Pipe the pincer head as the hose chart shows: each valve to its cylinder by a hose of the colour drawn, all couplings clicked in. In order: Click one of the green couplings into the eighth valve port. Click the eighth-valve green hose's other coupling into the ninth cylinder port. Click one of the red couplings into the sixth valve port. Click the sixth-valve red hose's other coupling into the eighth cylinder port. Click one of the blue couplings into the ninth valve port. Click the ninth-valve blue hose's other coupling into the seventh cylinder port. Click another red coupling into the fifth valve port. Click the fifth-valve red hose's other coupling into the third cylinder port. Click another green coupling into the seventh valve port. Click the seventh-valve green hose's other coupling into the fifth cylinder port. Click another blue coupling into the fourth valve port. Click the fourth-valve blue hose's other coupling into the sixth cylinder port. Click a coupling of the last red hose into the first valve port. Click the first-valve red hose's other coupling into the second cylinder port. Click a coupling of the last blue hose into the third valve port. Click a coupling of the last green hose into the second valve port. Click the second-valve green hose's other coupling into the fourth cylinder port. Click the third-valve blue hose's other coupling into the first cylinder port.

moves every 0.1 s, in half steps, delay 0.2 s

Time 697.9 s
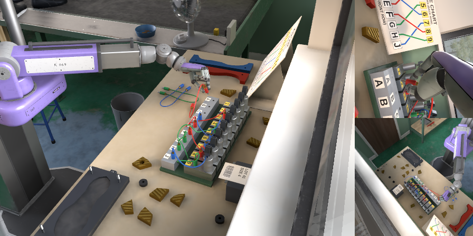C538 R518715577533573441594472519000t515536622i516559622m507533570r492529564l483531557e452681592

R515506501485470522500
R512506499486474520500
R510510500489480517500
R512518497494488510500t502515494i502489497
R511520495497494505500t502510496i501494498
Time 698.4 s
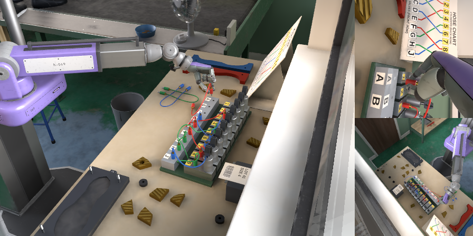C538 R523718578534571438589498546000t515536622i516559622m507533570r492529564l483531557e458678589

R507514496t502509497i501496499l501500501
Rt501509497m500500501r499500500l501500502
Rm500500502
Rt501508497l501500503
hold
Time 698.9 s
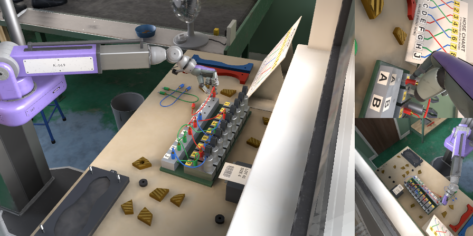C538 R525721577534571438587501549000t516536622i516561622m507533571r492529564l483530557e460680588

hold
R496502499502500498500
R494506499
R496508499
R498506498
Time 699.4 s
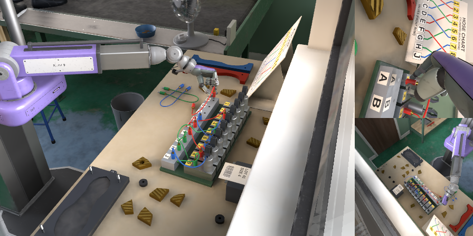C538 R525721577534571438587500549000t516536622i516561622m507533572r492529565l483530558e460681588

R500504498
R500502498
R498502498
R498502498
hold
